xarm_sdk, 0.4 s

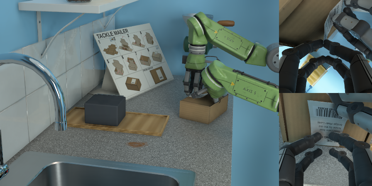R 488 -88 81, 2 -1 -100, 2 100 -1, 12, tips 18 -14 145, 18 14 146, -18 15 147, -18 -15 147. L 407 -70 104, 21 -87 -45, 62 -24 75, 0, tips 18 1 144, 18 -10 144, -18 -5 146, -18 6 145. Base. Camera 103 1333 532, 38 -88 -30, -92 -40 1
right.set_servo_cartesian([487.5, -88.1, 81.2, -179.7, 1.3, 178.8])
right.set_gripper_position(79)
right.move_thumb(18.5, -14.1, 145.4)
right.move_index(18.4, 13.5, 145.6)
right.move_middle(-18.4, 14.5, 146.5)
right.move_ring(-18.4, -14.7, 146.9)
left.set_servo_cartesian([407.4, -70.4, 103.9, 120.8, 29.0, 29.8])
left.set_gripper_position(0)
left.move_thumb(18.3, 1.2, 144.1)
left.move_index(18.4, -10.0, 144.0)
left.move_middle(-18.4, -4.7, 145.5)
left.move_ring(-18.4, 5.6, 145.4)
base.move(0.0, 0.0, 0.0)

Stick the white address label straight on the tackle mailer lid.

right.set_servo_cartesian([486.5, -87.9, 68.4, -180.1, 1.0, 178.7])
right.set_gripper_position(0)
right.move_thumb(18.5, -1.9, 140.7)
right.move_index(18.4, -4.9, 137.8)
right.move_middle(-18.4, -5.7, 137.2)
right.move_ring(-18.4, 6.0, 137.4)
left.set_servo_cartesian([409.5, -71.5, 105.9, 120.9, 29.2, 29.8])
left.move_thumb(18.3, -1.8, 143.1)
left.move_index(18.4, -6.0, 143.0)
left.move_middle(-18.4, 1.3, 143.5)
left.move_ring(-18.4, -0.4, 143.4)
base.move(-0.1, 0.1, 0.0)
